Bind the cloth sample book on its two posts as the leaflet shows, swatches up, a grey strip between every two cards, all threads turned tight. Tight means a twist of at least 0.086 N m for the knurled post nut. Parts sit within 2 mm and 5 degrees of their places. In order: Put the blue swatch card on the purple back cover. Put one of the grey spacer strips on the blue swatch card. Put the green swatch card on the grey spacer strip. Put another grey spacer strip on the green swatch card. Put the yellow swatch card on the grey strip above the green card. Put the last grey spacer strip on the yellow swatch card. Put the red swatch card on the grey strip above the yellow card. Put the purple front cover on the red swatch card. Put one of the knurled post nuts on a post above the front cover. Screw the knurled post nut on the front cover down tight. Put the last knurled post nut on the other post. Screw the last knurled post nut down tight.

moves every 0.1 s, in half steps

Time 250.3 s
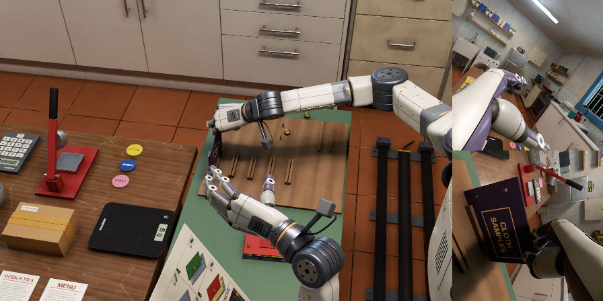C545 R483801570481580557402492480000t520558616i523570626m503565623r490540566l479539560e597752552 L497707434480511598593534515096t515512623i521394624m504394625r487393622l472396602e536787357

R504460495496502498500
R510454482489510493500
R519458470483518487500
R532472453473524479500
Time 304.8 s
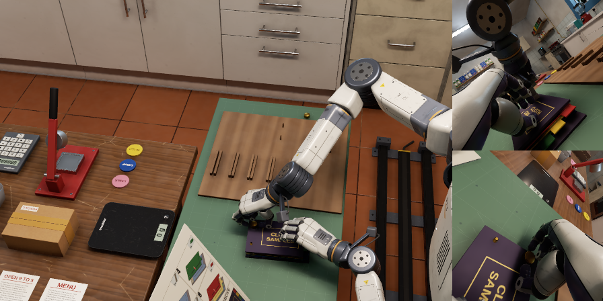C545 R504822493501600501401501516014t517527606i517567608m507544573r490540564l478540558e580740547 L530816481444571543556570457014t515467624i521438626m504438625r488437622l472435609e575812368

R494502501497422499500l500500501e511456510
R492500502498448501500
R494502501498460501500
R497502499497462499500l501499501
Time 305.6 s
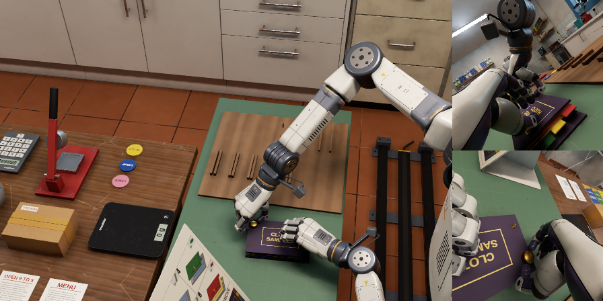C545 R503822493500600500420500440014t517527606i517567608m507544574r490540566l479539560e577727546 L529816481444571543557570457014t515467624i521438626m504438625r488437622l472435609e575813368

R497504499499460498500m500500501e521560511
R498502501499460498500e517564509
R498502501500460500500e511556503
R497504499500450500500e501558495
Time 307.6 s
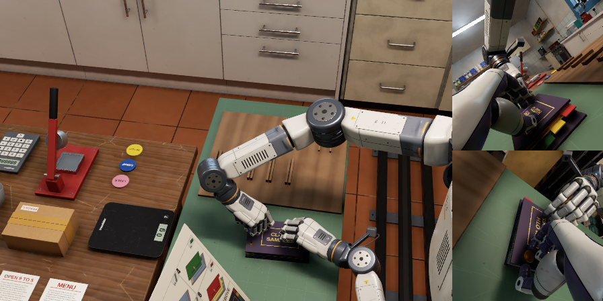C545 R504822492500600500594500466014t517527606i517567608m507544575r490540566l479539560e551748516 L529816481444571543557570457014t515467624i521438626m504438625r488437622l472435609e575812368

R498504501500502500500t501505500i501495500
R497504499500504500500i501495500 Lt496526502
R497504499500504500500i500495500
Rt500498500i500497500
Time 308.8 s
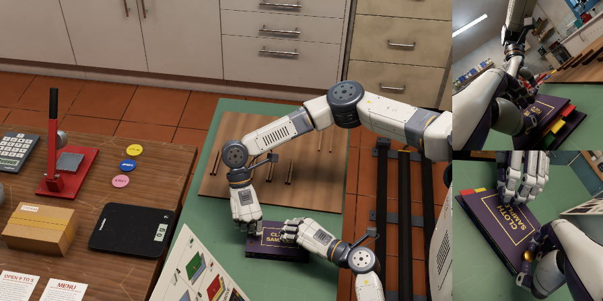C545 R503822492500600501518501402006t518532606i519561608m507544568r491540560l479539555e566749534 L529816481444571543557570457014t515467623i521438626m504438625r488437622l472435609e575812367

R498504504498610501500
R499504503498602501500m500500497r500501497l500501498e565476554
R499504503498592501500
R498504501500578500500m500500497r499501498l500501498e530454526 Lt495526503
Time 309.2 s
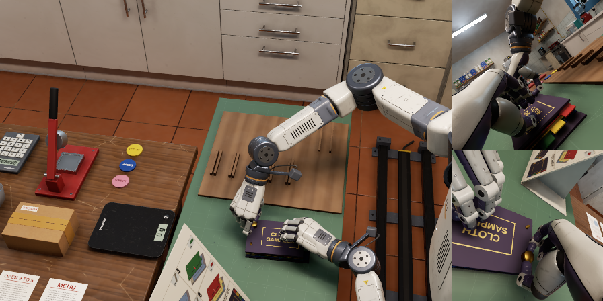C545 R503822493500600500450500414006t517532606i519561608m507544565r491541557l479540552e580745546 L529816481444571543556570457014t515467623i521438626m504438625r488437622l472435609e575812367

R498504501500558500500e507446512
R498504501500546500500e491442501
R498506501500540500500m500501499r500502499l500501499e485446495 Lt496526502
R498506501500538500500
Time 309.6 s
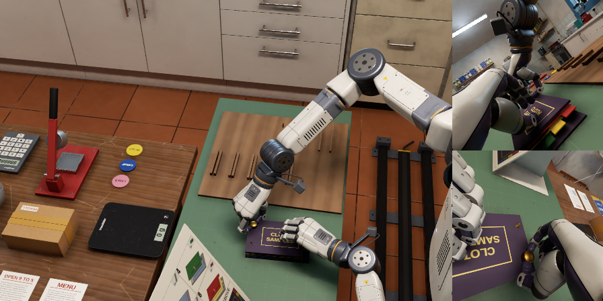C545 R503822493500600500424500435006t517532606i519561608m507544563r490542556l478541551e580733547 L530816481444571543556570457014t515467624i521438626m504438625r488437622l472435609e575812368

R498506501500538500500
R498506501499540498500e492480495
R499506498501542497500
R497506499502546499500
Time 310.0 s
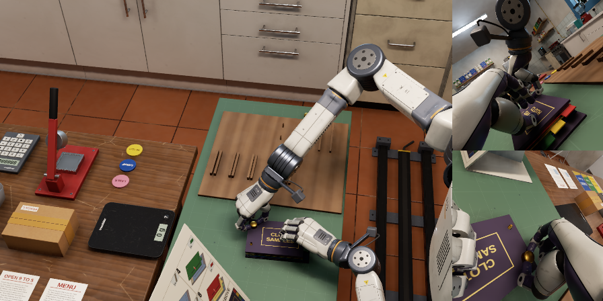C545 R504822493501600500409500459006t516532606i519561608m507545563r490543556l478542551e579729547 L530816481444571543556570457014t515467624i521438626m504438625r488437622l472435609e575812367

R498504501502548499500
R498504501500550500500t503507496 Lt496527501
R498506501502570499500e494538494
R498506501502594499500 L492524498
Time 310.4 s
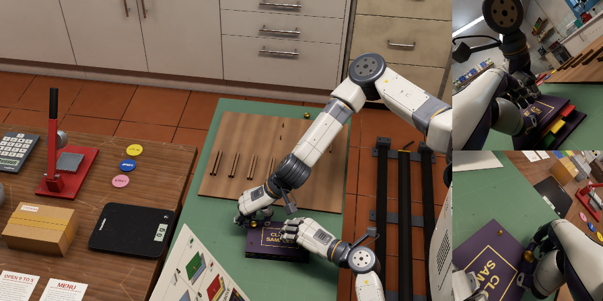C545 R504822493501600499400501502006t518532606i519561608m507545563r490543556l478542551e581738548 L529816481444571542557570457014t515467623i521438626m504438625r488437622l472435609e575812367

R497504499503610501500
R497504499503612501500e439540453
R497504499502614499500
R496504498502614499500e427532434 Lt497526503
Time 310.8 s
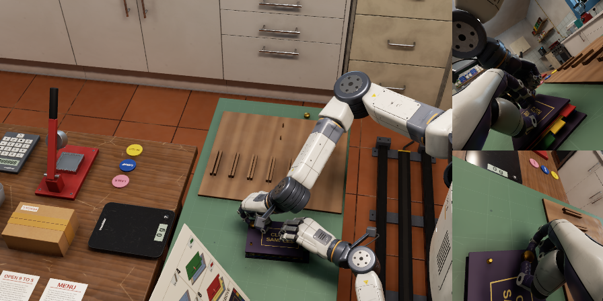C545 R504823493499600499424500565006t518532606i519561608m507545563r490543556l478542551e571746540 L529816481444571542556570457015t515468623i521438626m504438625r488437622l472435609e575812368

R496504498502614499500
R495504499502610496500
R496502500502590496500e459532443
R496502500501570497500
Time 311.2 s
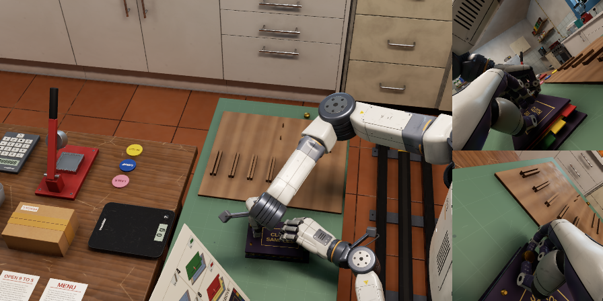C545 R505823492499600499488500599006t517532606i519561608m507545563r490543556l478542551e560753527 L529816481444571542556570457015t516467624i521438626m504438625r488437622l472435609e575812368

R496502500501540497500
Lt496526502
hold
hold
Rt501504498i500495497
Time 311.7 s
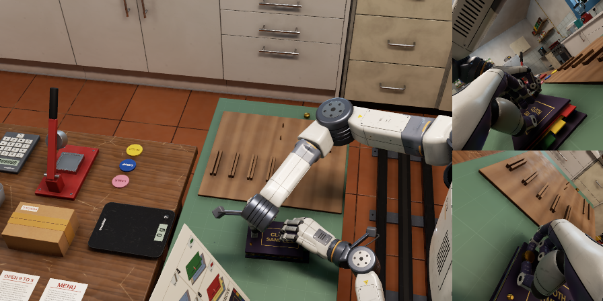C545 R505823492499600500506500600006t517532606i519561608m507545563r490543556l478542551e559755524 L529816481444571542556570457015t515467624i521438626m504438625r488437622l472435609e575812368

R497500502501498497500t500501500i500499500
R497500502501496497500t500498500i500502500
R498500504501492497500t500495501i500504500
R496502505500474500500t500495499i500504499
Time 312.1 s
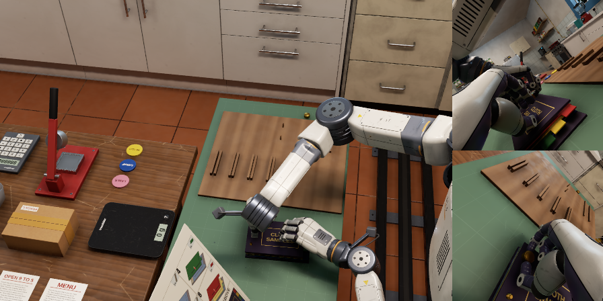C545 R505822492500600500504500600008t517531606i518563608m507545563r490543556l478542551e559755525 L529816481444571543557570457015t515467624i521438626m504438625r488437622l472435609e575812368

R495502503500448500500e516474530
R498502504499420498500t500499500i499502500m500499504r500499502l500499501
R498502504499400498500m500499506r500498506l500498505
R498502504500390500500m500500506r500499505l500498504e557466564 Lt496526502
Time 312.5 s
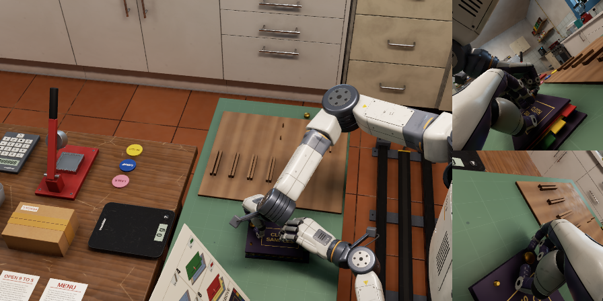C545 R504822493500600500453500588013t517527606i518567608m507544566r490542558l478541552e565749533 L529816481444571543557570457015t516467624i521438626m504438625r488437622l472435609e575812368

R495502503500390500500m500500506r500499503l500500505
R495502503499388498500m500500506r500498503l501499504e566462559
R497504502497388499500r500498504l501499504 Lt496525502
R497502502498392501500
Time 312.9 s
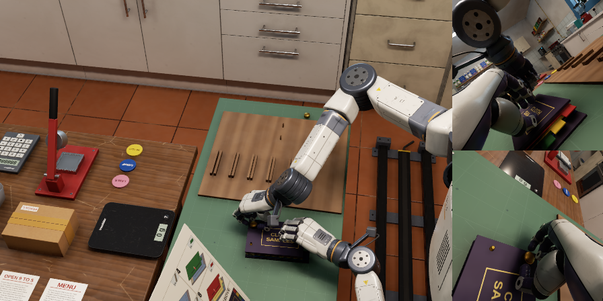C545 R504822493501600500404501528013t517527607i517567608m507544573r490539563l479539558e577742545 L529816481444571543557570457015t515467624i521438626m504438625r488437622l472435609e575812367

R497502502498398501500e533460524
R494502501498416501500r500501501
R494500501497442499500r500501501
R496502500497458499500r500501501
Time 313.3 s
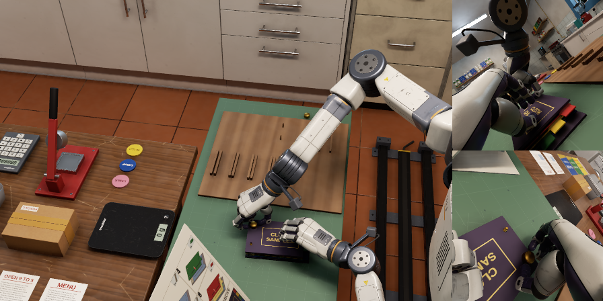C545 R504822493500600501405500470014t517527607i517568608m507544574r490540565l479539559e581734548 L529816481444571543557570457014t515467623i521438626m504438625r488437622l472435609e575813368

R497502499499462498500i500499499
R497502502500462500500
R495502503500462500500e480470486
R495502503500462500500e496502498
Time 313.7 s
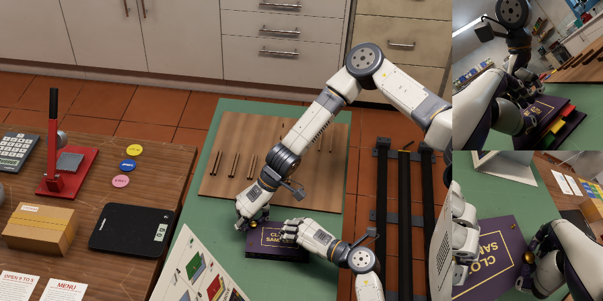C545 R503822493500600500416500445013t517527607i517567607m507544574r490540566l479539559e578727546 L529816481444571543557570457014t515467623i521438626m504438625r488437622l472435609e575813368

R494502501500460500500
R498504501499460498500e518558510
R498504501499458498500
R498502501499458498500e514558503
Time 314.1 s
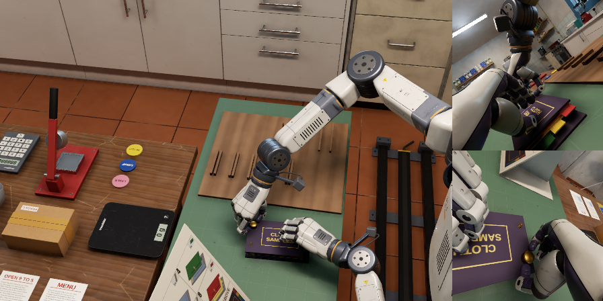C545 R503822493501600500435501424013t517527607i517567607m507544574r490540566l479539559e580736547 L529816481444571542557570457014t515467623i521438626m504438625r488437622l472435609e575812368

R497502499500448500500e500564493
R497504499500424500500e482568478
R497504499498402501500
R496502498497390499500 Lt497526503
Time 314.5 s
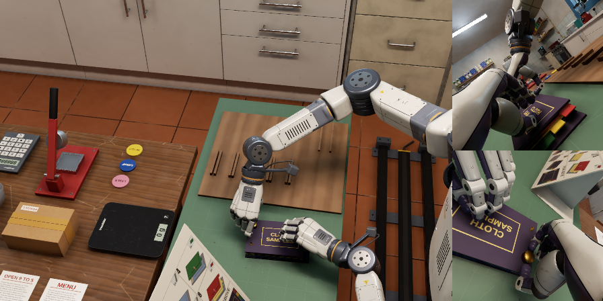C545 R503822492500600500480500402013t517527607i517567607m507544574r490540566l479539559e576749543 L529816481444571542557570457014t515467623i521438626m504438625r488437622l472435609e575813368

R496502498499388498500e418514430
R498502497502388499500
R497502499502388499500
R497502499502388499500e426486416
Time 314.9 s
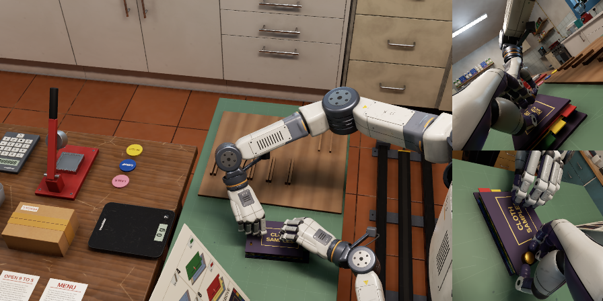C545 R504822492500600499556499417013t517527607i517567607m507544574r490540566l479539559e561751529 L529816481444571542557570457014t515467624i521438626m504438625r488437622l472435609e575812368

R498502501502396499500
R497500502504418500500
R498502504504444500500
R496502505502472499500 L493522500
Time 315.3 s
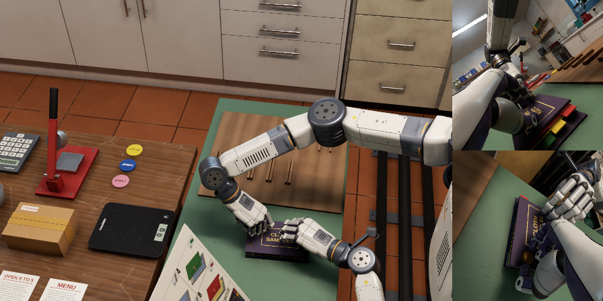C545 R504822491500600499593500463013t517527607i517567607m507544574r490540566l479539559e552749517 L529816481444571543557570457014t516467624i521438626m504438625r488437622l472435609e575813368

hold
hold
L495524499t496525501
Rt500503500i500497500
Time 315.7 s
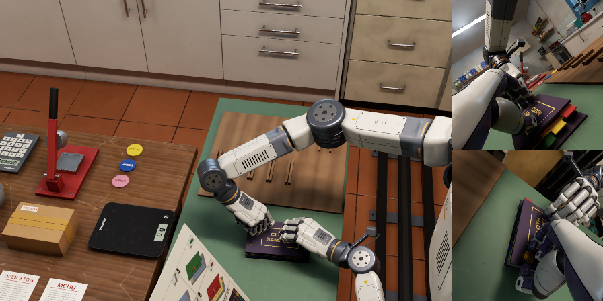C545 R504822491500600499594499466013t517527607i517567607m507544574r490540566l479539559e551749516 L529816481444571542557570457015t515468624i521438626m504438625r488437622l472435609e575813368

Rt501505500i501495500
R497502499500502500500
R497504499500504500500i500495500
Rt500499499i500499499
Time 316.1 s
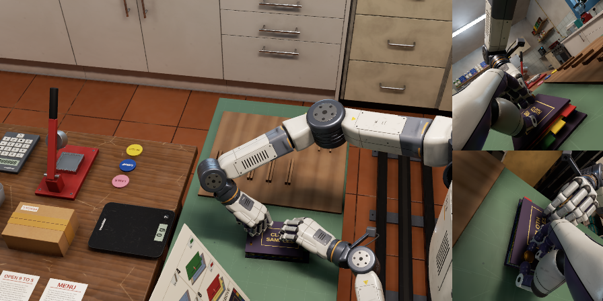C545 R504822491500600500594500465007t518531607i518562608m507544574r490540566l479539559e551749516 L529816481444571542557570457015t515468623i521438626m504438625r488437622l472435609e575813368

R497504502500502500500t500502498i501496498m500500498r500500499l500501499
R497502502500504500500t500506496i501493496m500500497r500500497l501500497
R496502500500524500500t500508497m500500497e503496510
R496502500500548500500t501508497i502491496m500500497r500500497l501500497
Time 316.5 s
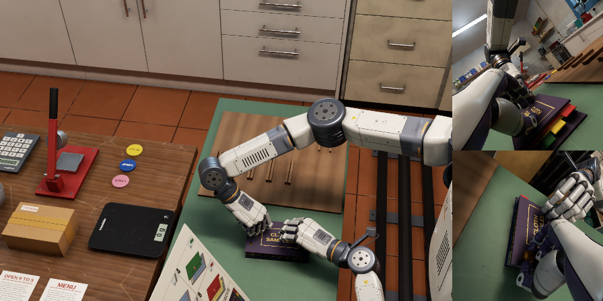C545 R503822491500600500589500454006t517532605i518562607m507544571r490540563l479539557e552749517 L529816481444571542557570457015t515468623i521438626m504438625r488437622l472435609e575812368

R497502502500574500500m500500497r500500497l501500497 Lt496524503
R495504503500596500500t501508497m500500497e549504566
R495504503500606500500m500500497r500500497l500500498 L495522499
R496504505500610500500m500500497r500500497l500500498
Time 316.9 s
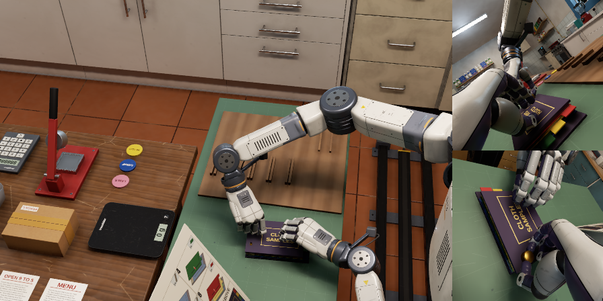C545 R503822492500600501541501409006t517532606i519562607m507544567r491540560l479539554e561750529 L529816481444571543557570457014t515467624i521438626m504438625r488437622l472435609e575812368

R498504504498612501500e584494580
R498504504498612501500m500500497r499501498l500501498
R498504504498606501500
R497504502500598500500e555464544
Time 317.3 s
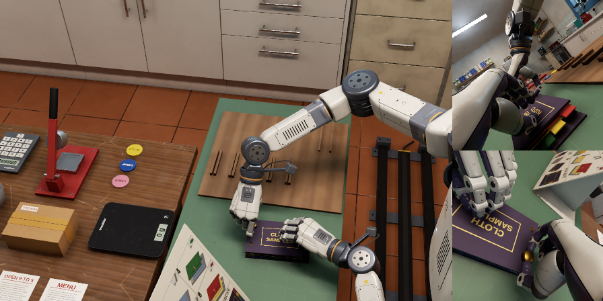C545 R503822492501600500466500406006t517532606i519562607m507544564r490541557l479540552e577748543 L529816481444571543556570457015t515467624i521438626m504438625r488437622l472435609e575812368

R498504501500584500500m500501498r500501499l500501499e529438529
R498504501498562501500e508438514 Lt497524502
R497504499498546501500e491440501
R497504499500540500500r500501499l500501500
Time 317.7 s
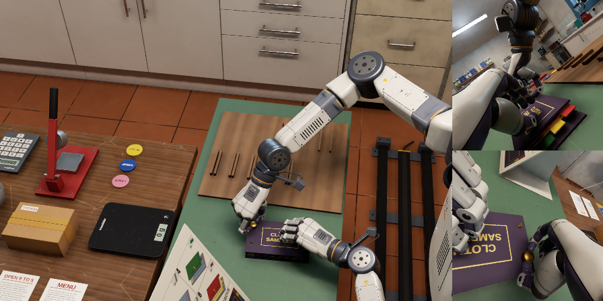C545 R503822493500600500429500429006t517532606i519561607m507545562r490541557l478541551e580736547 L529816481444571542557570457014t515467624i521438626m504438625r488437622l472435609e575813368

R498504501502538499500
R497504502502536499500
R498504501502538499500e492484495 Lt497525502
R497504499500542500500
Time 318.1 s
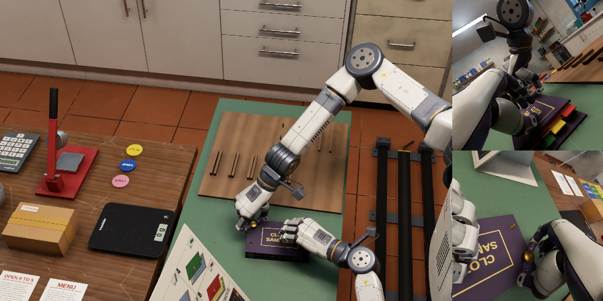C545 R503822493500600500413500451006t517532606i519562607m507545562r490542556l478542551e578728546 L529816481444571542557570457015t515468624i521438626m504438625r488437622l472435609e575813368

R497504499500544500500
R498504501502546499500 Lt497524502
R497504502502546499500
R497504502502562499500e498536497
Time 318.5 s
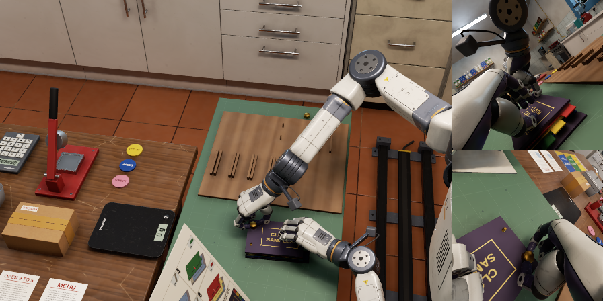C545 R504822493501600499402500482006t517532606i519562607m507545562r490542556l478542551e581735548 L529816481444571542557570457015t515468623i521438626m504438625r488437622l472435609e575812368

R498504501502588499500t503508496r500501500
R498504501503606501500e458542469
R497504499503612501500 Lt498524503
R497504499503612501500e431536444
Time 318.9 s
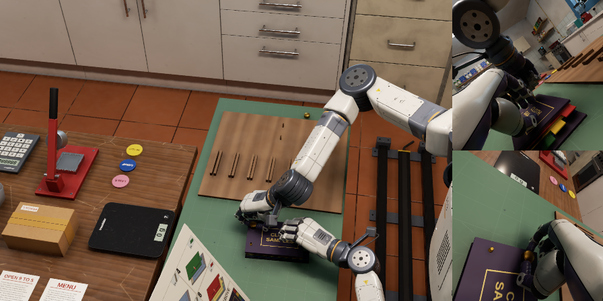C545 R504823493500600499414500552006t518532606i519562607m507545562r490543556l478542551e575743543 L529816481444571542557570457015t515468624i521438626m504438625r488437622l472435609e575812368

R497504499502614499500
R496504500502614499500e433536431
R496504500501612497500
R496504500502600496500
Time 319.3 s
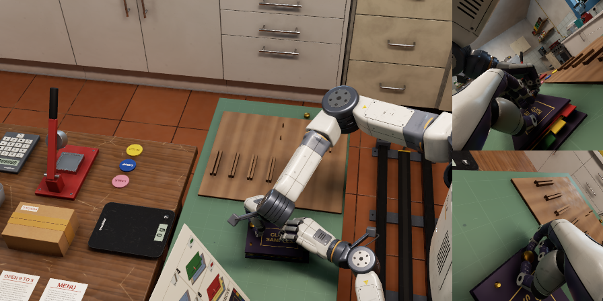C545 R505823492499600499468501595006t517532606i519562607m507545562r490543556l478542551e563751531 L529816481444571542556570457015t515467624i521438626m504438625r488437622l472435609e575812368

R496504500502576496500e466526451
R496504500501546497500
R496502500501522497500
hold
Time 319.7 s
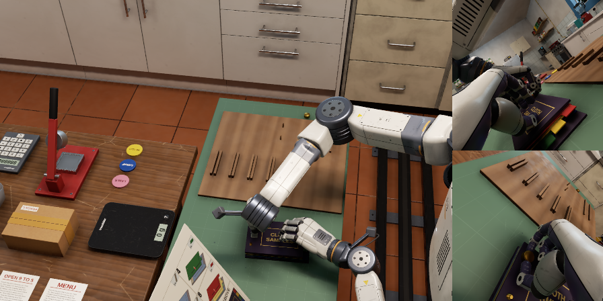C545 R505823492500600500505500600006t518532606i519562607m507545562r490543556l478542551e558754524 L529816481444571542556570457014t515467624i521438626m504438625r488437622l472435609e575812368

hold
R495502503t502506498i501493498
R495502503500498500500t501502499i500498499
R495500503500496500500t500499500i500501500 Lt497525502
R495500503501492497500t500496501i500504499
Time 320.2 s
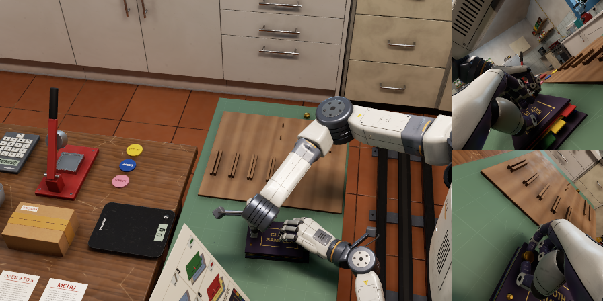C545 R504822492499600500504500600007t518531606i519562608m507545562r490543556l478542551e558754525 L529816481444571542557570457014t515467624i521438626m504438625r488437622l472435609e575812368

R495500503501474497500t500495500i500504500
R498502504499448498500
R499502505499420498500i499502500m500499503r500499502l500499502e533474548
R498502504500400500500i499501500m500499506r500497504l501497503
